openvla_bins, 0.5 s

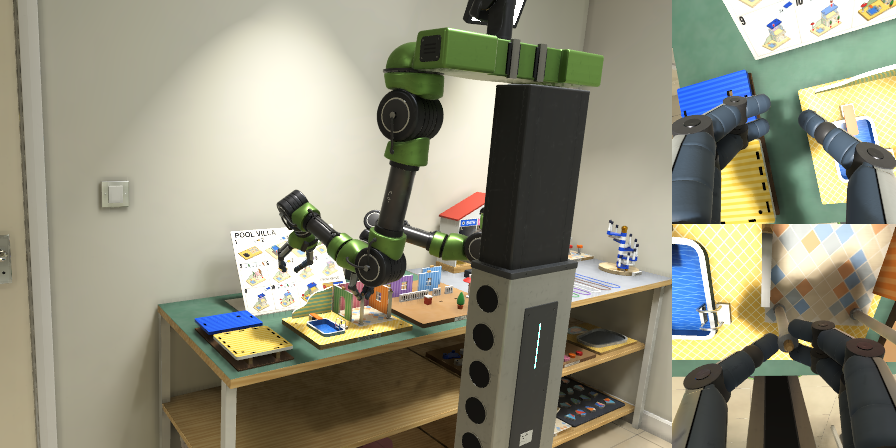R 84 230 1824, 2 97 26, 73 -19 66, 6, tips 0 -12 144, 12 12 146, -12 11 146. L -142 135 1770, -38 76 53, 92 23 32, 24, tips 0 21 145, 12 -20 146, -12 -19 146. Base. Camera 680, 5 -98 -19

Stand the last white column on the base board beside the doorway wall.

128 127 127 128 128 128 17 128 118 132 128 138 132 128 136 131 114 158 113 111 114 74 49 128 128 128 128 128 128 128 128 128 128 128 128
